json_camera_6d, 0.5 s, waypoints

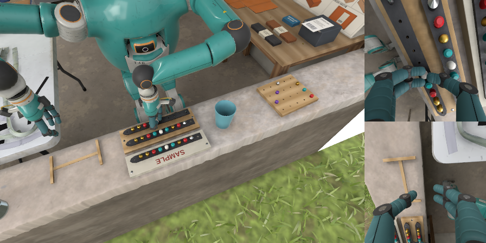R -433 19 693, 6 56 83, -35 -76 54, 33, tips 0 -25 145, 12 24 146, -12 24 147. L -99 1 800, 5 57 82, -6 82 -57, 1, tips 0 11 129, 12 -8 130, -12 -7 130. Base. Camera 679, -5 -57 -82
{"right": {"position": [-0.433, 0.019, 0.693], "rotation": [-0.934, 0.325, -0.151, -0.353, -0.762, 0.543], "gripper": 0.033, "thumb": [0.000, -0.025, 0.145], "index": [0.012, 0.024, 0.146], "middle": [-0.012, 0.024, 0.147]}, "left": {"position": [-0.099, 0.001, 0.800], "rotation": [0.996, 0.022, -0.082, -0.065, 0.822, -0.566], "gripper": 0.001, "thumb": [0.000, 0.011, 0.129], "index": [0.012, -0.008, 0.130], "middle": [-0.012, -0.007, 0.130]}, "base": [0.000, 0.000, 0.000]}

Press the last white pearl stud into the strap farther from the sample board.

{"right": {"position": [-0.433, 0.018, 0.693], "rotation": [-0.934, 0.325, -0.151, -0.353, -0.762, 0.543], "gripper": 0.034, "thumb": [0.000, -0.026, 0.145], "index": [0.012, 0.024, 0.146], "middle": [-0.012, 0.024, 0.147]}, "left": {"position": [-0.099, 0.001, 0.800], "rotation": [0.996, 0.019, -0.084, -0.063, 0.826, -0.560], "gripper": 0.015, "thumb": [0.000, 0.016, 0.129], "index": [0.012, -0.016, 0.131], "middle": [-0.012, -0.016, 0.131]}, "base": [-0.001, 0.000, 0.000]}
